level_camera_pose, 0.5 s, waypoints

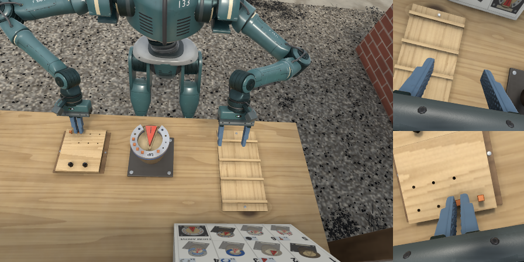R -356 863 491, 0 91 -41, -100 -1 -2, 8. L 199 724 397, 1 86 -52, -100 -1 -4, 70. Base. Camera 913, 9 85 51, 99 -11 0
R411716373500591459400499498008 L550681349501586448400499496070 B500500500

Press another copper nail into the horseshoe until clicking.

R414702372500591459400499498000
